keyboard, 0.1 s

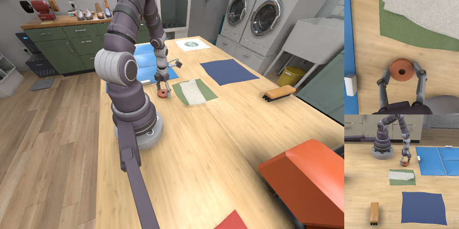R -41 366 452, 0 100 0, 75 0 -66, 55. Camera 382, 0 77 64, 100 0 0

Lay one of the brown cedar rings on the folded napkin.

> r2 x9
